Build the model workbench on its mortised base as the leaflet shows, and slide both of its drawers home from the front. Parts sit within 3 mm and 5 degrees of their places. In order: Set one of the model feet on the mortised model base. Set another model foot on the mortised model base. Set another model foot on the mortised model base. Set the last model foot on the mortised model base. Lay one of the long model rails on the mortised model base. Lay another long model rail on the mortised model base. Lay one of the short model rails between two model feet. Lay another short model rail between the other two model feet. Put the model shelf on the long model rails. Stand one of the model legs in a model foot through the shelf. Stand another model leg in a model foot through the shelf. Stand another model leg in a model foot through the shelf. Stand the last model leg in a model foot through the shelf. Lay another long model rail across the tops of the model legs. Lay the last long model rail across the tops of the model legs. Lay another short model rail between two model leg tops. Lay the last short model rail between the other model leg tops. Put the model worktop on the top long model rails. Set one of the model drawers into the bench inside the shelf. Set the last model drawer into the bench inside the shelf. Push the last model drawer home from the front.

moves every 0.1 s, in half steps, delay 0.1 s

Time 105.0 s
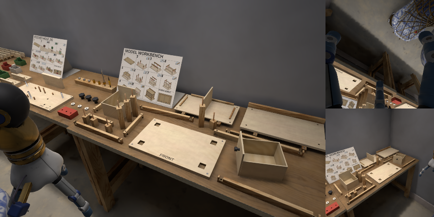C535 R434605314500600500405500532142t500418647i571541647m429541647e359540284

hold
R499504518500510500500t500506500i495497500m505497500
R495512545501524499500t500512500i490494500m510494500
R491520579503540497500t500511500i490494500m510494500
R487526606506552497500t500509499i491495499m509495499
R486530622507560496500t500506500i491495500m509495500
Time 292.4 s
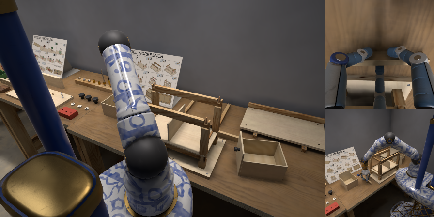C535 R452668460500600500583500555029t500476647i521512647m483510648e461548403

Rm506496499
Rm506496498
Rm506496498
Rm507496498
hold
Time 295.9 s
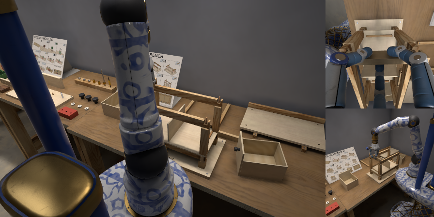C535 R475606441498600502587501549026t500476647i522512647m488507647e479518362

R501508498
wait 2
R500500500
hold
R500502500
R500514500
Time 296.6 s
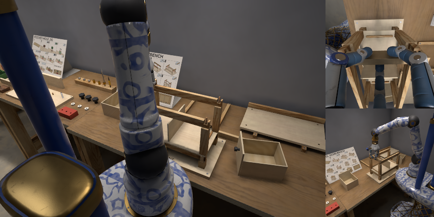C535 R475607441498600502587501549026t500476647i522512647m488507647e479518363

R500528500
R500528500
R500520500
hold
R500502500
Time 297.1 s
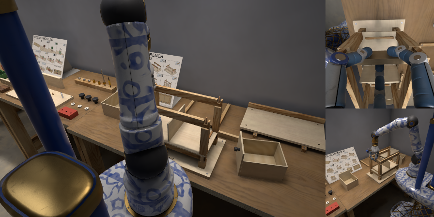C535 R475613441498600502587501549026t500476647i522512647m488507647e478519365

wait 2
Ri499500500m502499499
Ri500499500m500500501
Rt500499500i501501500m499500500
Rt500498500i502501500m499501500
Rt500497500i502502500m498501499
Rt500496500i503502500m497502499
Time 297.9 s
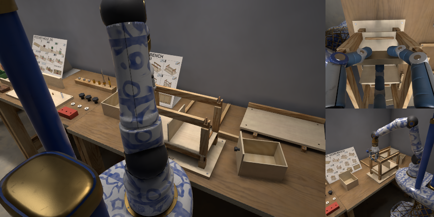C535 R475613441498600502587501549029t500474647i523512647m487507648e478519365

Rm497502500
Rt500500499i499500500m493504500
Rt500503500m492504500
hold
hold
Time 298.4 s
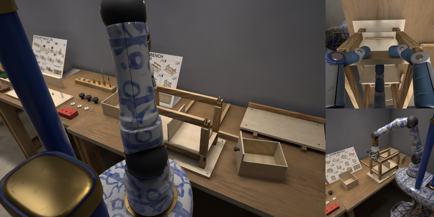C535 R475613441498600502587501549036t500473647i524513647m480512647e478519365

Rm499501500
hold
hold
R499478502
R497458501
R498446499
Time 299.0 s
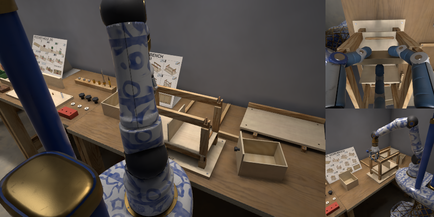C535 R474610441498600502587500549036t500474647i523513647m478513647e478518363

R500448500
R500466500
R500488500
hold
hold
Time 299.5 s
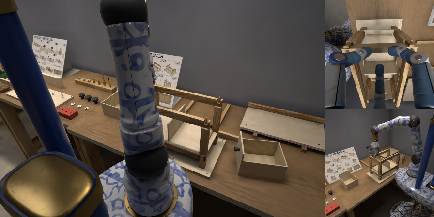C535 R474601441498600502587500549036t500474647i523513647m478513647e479518361

B501496500
B504486500
B508471500
B511458499
B513449499
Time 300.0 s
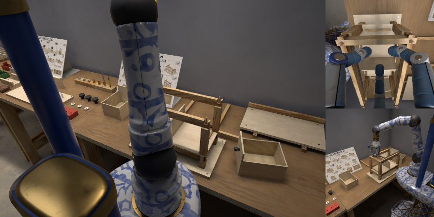C535 R488601438498600502587500549036t500474647i523513647m478513647e490518359

B515445499
B515445499
B514450499
B511460500
B507474500
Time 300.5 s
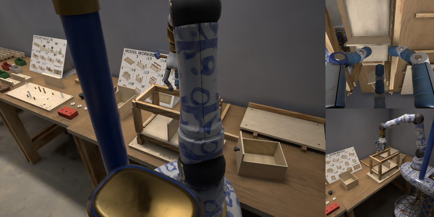C535 R512601432498600502587501549036t500474647i523513647m478513647e516518352

hold
hold
hold
hold
hold
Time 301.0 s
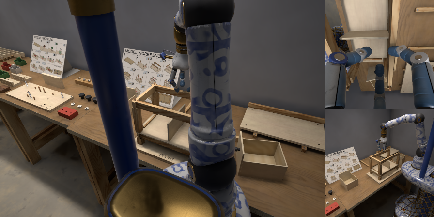C535 R515601431498600502587501549036t500474647i523513647m478513647e519518351

hold
hold
hold
R520492499500514500500
R544484498500532500500
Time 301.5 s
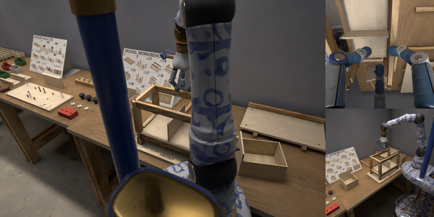C535 R516601431498600502589500545036t500474647i523513647m478513647e519518351

R573482495499552502500
R593484494497568501500
R601488495497574501500
R604490494497576501500
R605494492498576499500
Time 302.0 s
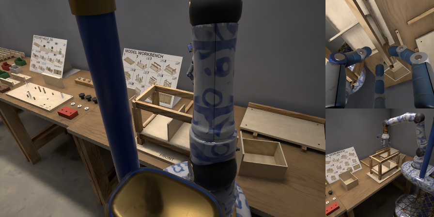C535 R539597430498600502599502488036t500474647i523513647m478513647e523518351

R603500493498576499500
R597524494498570499500
R590550494498564499500
R568584494498550499500
R547608497499534497500
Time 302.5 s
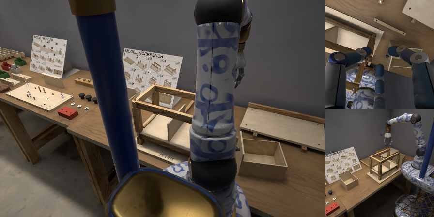C535 R563607429498600500575502434036t500474647i523513647m478513647e527521360

R532620499499524497500
R528622497501520498500
R528622497501520498500
R527622499501520498500
R526622500501520498500
